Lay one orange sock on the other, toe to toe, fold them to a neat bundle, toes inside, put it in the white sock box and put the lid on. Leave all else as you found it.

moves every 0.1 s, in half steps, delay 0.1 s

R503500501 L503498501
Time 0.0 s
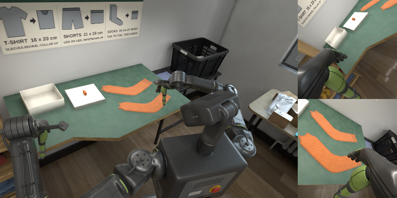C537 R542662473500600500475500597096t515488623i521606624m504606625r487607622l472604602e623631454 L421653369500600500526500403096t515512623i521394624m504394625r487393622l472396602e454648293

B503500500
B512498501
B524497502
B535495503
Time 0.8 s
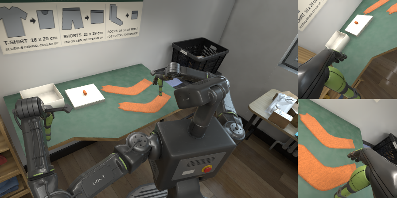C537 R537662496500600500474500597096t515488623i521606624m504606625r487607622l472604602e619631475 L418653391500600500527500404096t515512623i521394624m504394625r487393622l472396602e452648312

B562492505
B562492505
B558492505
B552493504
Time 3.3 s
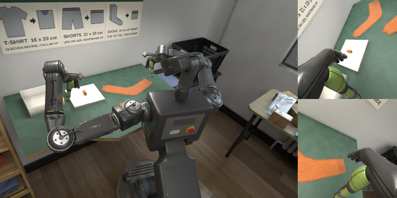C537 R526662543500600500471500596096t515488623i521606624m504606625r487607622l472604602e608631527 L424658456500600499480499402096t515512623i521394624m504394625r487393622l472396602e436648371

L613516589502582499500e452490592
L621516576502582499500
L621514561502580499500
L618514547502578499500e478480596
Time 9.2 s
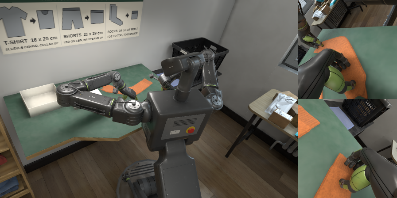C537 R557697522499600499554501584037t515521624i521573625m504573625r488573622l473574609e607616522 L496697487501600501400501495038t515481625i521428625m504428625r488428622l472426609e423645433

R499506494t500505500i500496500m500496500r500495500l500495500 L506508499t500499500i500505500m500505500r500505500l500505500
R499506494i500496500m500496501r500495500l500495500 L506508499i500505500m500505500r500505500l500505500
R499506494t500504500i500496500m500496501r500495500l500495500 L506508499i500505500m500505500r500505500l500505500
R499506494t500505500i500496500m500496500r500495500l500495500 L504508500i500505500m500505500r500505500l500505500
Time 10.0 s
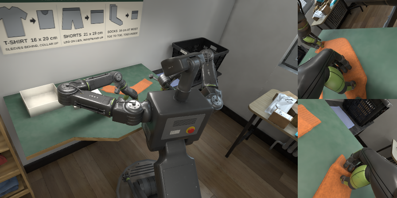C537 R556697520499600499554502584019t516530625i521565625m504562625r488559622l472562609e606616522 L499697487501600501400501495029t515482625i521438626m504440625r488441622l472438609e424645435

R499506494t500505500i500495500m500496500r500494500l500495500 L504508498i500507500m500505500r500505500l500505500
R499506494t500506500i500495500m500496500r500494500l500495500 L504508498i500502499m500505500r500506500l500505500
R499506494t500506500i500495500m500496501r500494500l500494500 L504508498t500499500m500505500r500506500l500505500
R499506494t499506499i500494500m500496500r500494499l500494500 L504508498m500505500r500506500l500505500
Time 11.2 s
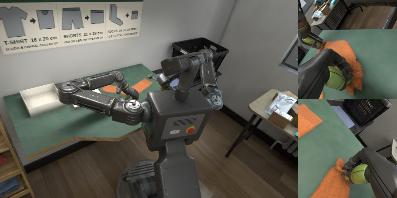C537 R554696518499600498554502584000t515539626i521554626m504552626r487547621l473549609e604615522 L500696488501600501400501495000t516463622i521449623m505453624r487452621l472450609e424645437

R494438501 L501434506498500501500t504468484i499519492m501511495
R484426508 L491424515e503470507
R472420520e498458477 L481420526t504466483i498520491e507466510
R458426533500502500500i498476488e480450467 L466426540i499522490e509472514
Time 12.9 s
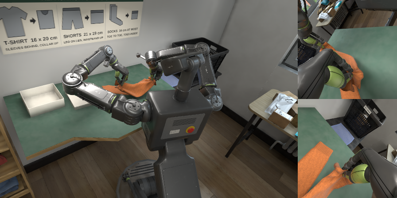C537 R533670534500600499557501582000t513542625i521553626m503553626r487547621l473549609e592603514 L480670507500600499400500499000t517459622i522448626m503455625r487453621l473451609e427636444

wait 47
R499510507 L498508505
R492524517 L493522514
R485536529 L487536528
R480544538503498501500 L481542540
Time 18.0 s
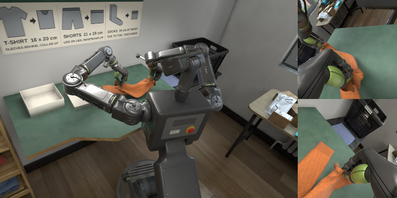C537 R532673536500600499557501582000t513542625i521553626m503553626r487547621l473549609e591605515 L479673509500600499400500499000t517459622i522448626m503455625r487453621l473451609e427637445

R477544546 L476542544501500502500
R476540548 L475538547
R477536550 L474536549e516512535
R477534550 L472534548e518508534
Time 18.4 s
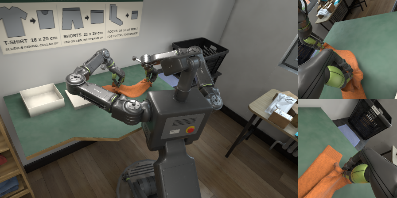C537 R526682546500600500556500583000t513542625i521553626m503553626r487547621l473549609e585613518 L474682518500600499400500498000t517459622i522448626m503455625r487453621l473451609e430641451

R480534547 L474536543
R485538540 L476538535
R495534527 L485534520
R502528510 L492528506
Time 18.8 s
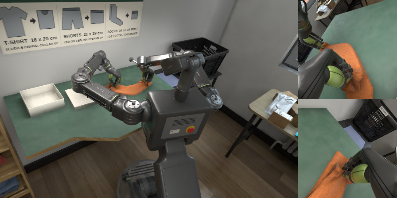C537 R522691557500600500556500583000t513542625i521553626m503553626r487547621l473549609e579620519 L467691528500600499400500498000t517459622i522448626m503454625r487453621l473451609e433644459

R505514502 L497514499
hold
hold
hold
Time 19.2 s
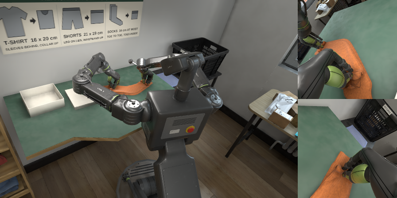C537 R522695558500600500556500583000t513542625i521553626m503553626r487547621l473549609e579623520 L466695529500600499400500499000t517459622i522448626m503454625r487453621l473451609e434646459

hold
hold
hold
R504496498
hold
R504498498
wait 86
L502498499
R504502500498500501500t505529485i498485493m501495496r499506501l498505501 L500502500502500499500t502479489i498516493m501501497r499494501l498494501
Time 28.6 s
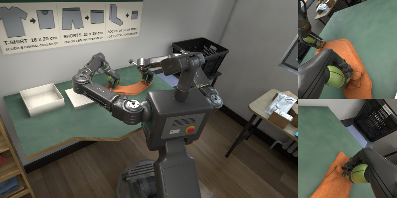C537 R522695558500600500556500583000t513542625i521553626m503553626r487547621l473549609e579623520 L466695529500600500400500498000t517459622i522448626m503454625r487453621l473451609e434646459

R505508502496500502500t503502497i500505499m501509499r500514501l497515501 L497506499503500497500t499502499i499495499m500484501r499486501l497482502
R506508504t502480500i500518500m501521501r499523501l499523501 L497506497t497522502i498479500m500475501r500475502l499475501
R504504505t502474501i501517500m501518500r500522500l501522499 L497504497t497527503i496477500m501476501r501476500l501480499
R504500505t501473500i500517499m501514500r501514499 L497500499t499523502i498480499m501485500r501485499
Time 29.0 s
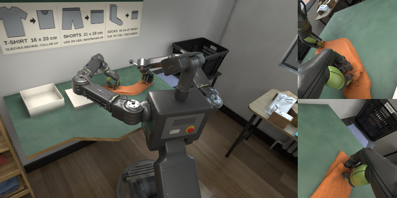C537 R522696559499600498556502583018t515533624i521565626m504568626r487565622l470568611e580624521 L465696529501600501400501498019t516470623i523436626m503435625r487433623l470430611e433647459

R505498502t500489499i500508499m500505499r501507499l502506499 L497498499i498490499m501491500r500493499l502493498
R506498504t500498500 L497498499t500505500i498494499l501495499
R506498504t500502500 L497498499t500503500
R506500504i500499500 L497498499t500500501i500499500
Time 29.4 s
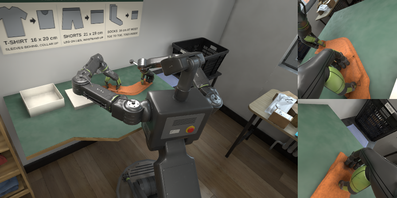C537 R523697560499600499556502583045t515516624i521576625m504576625r488576621l473577610e580624521 L464697529501600501400501498049t515486624i520421625m504423625r487422622l472421609e433647459

R505502502 L497498497t500498501i501502501
R505504502i500501500r500497500l500498500 L495500498t500495500i501501501m500501500r500505500l500505500
R506504504t500505500i500499500m500499500r500495500l500495500 L496502500t501491499i500503500m500503500
R506502504t500510499i500497500m500498500 L497502499t501489498i500505499m500504499r500505500l500505500
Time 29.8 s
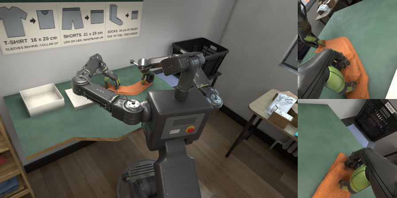C537 R524697561499600499556502583043t515517624i521575625m504576625r488574621l473576610e580624521 L463697529501600501400501498046t515483625i521421626m504423625r487425622l472423609e433647458

R506502504t500512499i500496500m500498500 L497502499t500493499m500504499r500503500
R506504504t500508499m500498500r500498500l500498500 L496502500t500498500r500503500l500503500
R506502504t500503500i500498500m500498500r500497500l500497500 L496502500m500503500r500503500
R503502503t500501500r500497500 L495502498t500502500i500501500l500502500
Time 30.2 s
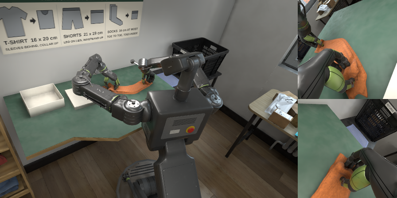C537 R524697562499600499556502583032t516525624i521571625m504573625r488570621l473572610e581625522 L462697529502600501400502499035t516475623i521425625m504426625r487429622l472427609e433648459

R503504503r500497500l500498500 L495502498l500502500
Rt500501500m500499500l500498500 Lt500502500r500501500
Rt500501500 Lt500502501m500502500
Rt500501500r500499500
Li500501500
Rt500501500 Lt500501500
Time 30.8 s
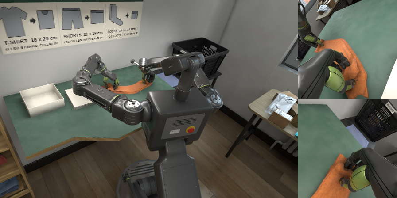C537 R525697562499600498556502583032t515523624i521569625m504571625r488566621l473568610e581625522 L461697529502600501400502498038t515478624i521424625m504426625r487431622l472429609e433648459

Ri500502500
R504502498t500500501
R504488498t500500501i500502501r500501500l500501500 L499490498t500502500i500500501m500501500r500498500l500498500
R503472497t500499500i500502501m500501501r500504500l500504500 L502476499t500504500i500499500m500498500r500494500l500494500
R508450490500496500500t500499500r500506500l500506500 L508458498499498503500t500506500i500498500m500495500r500491500l500491500
R519436478500492500500m500501500r500505500 L519446498501494502500r500492500l500492500
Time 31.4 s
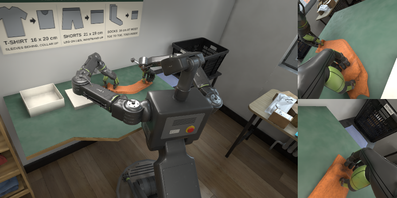C537 R525694562499600498556502583034t515523625i521572625m504571625r488569621l473571610e582623521 L461694529501600500400501498041t515481624i521424625m504425625r487427622l472425609e433647458

R537438461502484499500t500499500 L543450498501488502500i500498500
R550450442502476499500 L568466500499482503500
R562458430500472500500 L586484500499478503500e502484504
R569466424499468498500 L593494501499476503500e504484505
